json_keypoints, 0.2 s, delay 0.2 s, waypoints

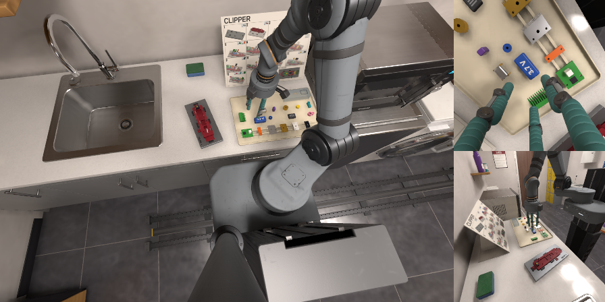R 435 -39 86, 0 0 -100, -100 -6 0, 54. Base. Camera -5 160 767, 36 -5 -93, -15 -99 0
{"arm": {"points": [434.9, -39.5, 205.7, 472.0, -36.6, 85.8, 398.5, -41.3, 85.6]}, "base": [0.0, 0.0, 0.000]}

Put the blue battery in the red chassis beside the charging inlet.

{"arm": {"points": [426.9, -66.7, 175.2, 464.1, -66.1, 55.3, 390.3, -66.3, 55.0]}, "base": [-0.1, -0.4, 0.000]}
